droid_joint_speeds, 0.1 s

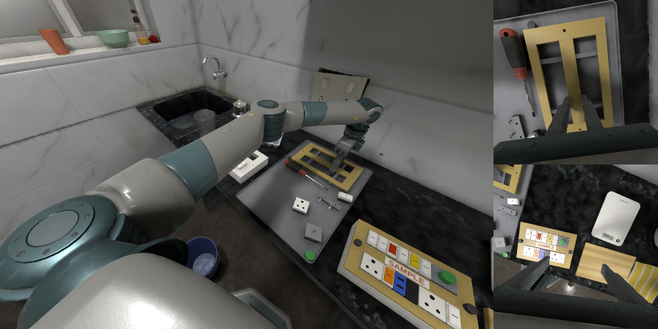R joints 107 70 -80 123 -70 108 -123, 440 -383 1089, 0 0 -100, 0 -100 0, 128. L joints 86 3 -88 52 -94 88 -54, 750 -7 872, 0 0 -100, 97 -23 0, 29. Torso joints 661. Base. Camera 124 42 1388, 59 39 -71, 55 -84 0

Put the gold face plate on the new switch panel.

[0.00, 0.00, 0.00, 0.00, 0.00, 0.00, 0.00, 0.00, 0.10, -0.02, 0.04, -0.03, 0.05, 0.10, -0.02, 0.99, 0.001, 0.000, 0.000, 0.00]
